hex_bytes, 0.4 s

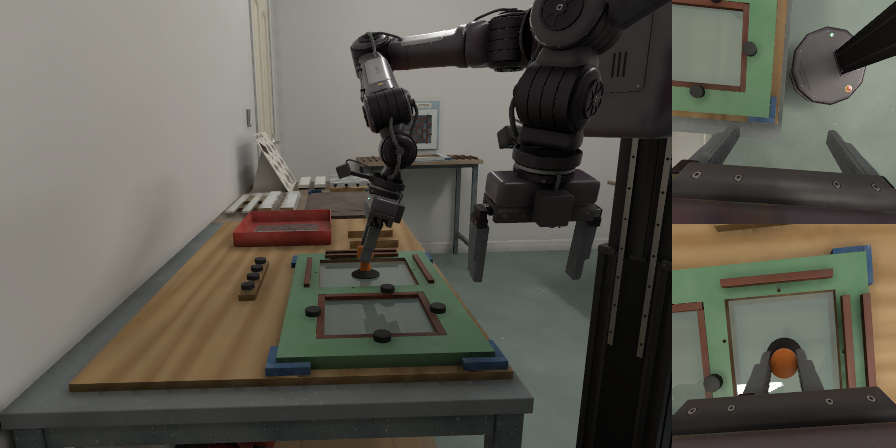R 52 261 852, -29 96 0, -2 0 100, 30. L 229 187 529, 0 98 20, 100 0 2, 110. Camera 330, 0 23 97, 100 2 0

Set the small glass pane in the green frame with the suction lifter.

80F7BA7EB68E80E786FFF8037FE8008008007FF001
